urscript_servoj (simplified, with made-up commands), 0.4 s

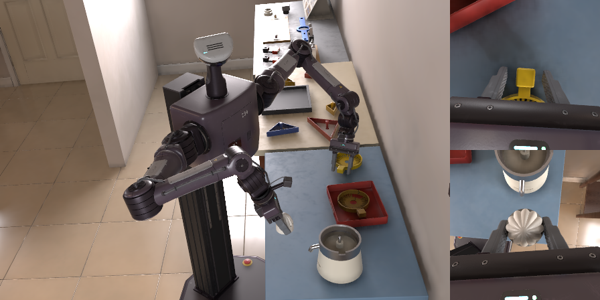R joints 101 68 -86 129 -74 6 -73, 440 -175 220, 29 30 -91, 72 -69 0, 53. L joints 58 103 -88 113 -51 18 -159, 302 402 19, 8 -40 -91, -98 -19 0, 54. Torso joints 702. Base. Camera 1225 -1192 1348, -59 60 -54, 76 64 -11
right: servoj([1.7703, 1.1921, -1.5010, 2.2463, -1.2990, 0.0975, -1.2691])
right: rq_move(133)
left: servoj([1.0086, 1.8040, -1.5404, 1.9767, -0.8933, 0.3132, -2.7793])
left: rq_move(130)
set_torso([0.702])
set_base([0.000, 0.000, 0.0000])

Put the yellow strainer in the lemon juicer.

right: rq_move(156)
left: servoj([1.0082, 1.8065, -1.5407, 1.9779, -0.8918, 0.3145, -2.7744])
left: rq_move(223)
set_base([0.000, 0.000, -0.0001])
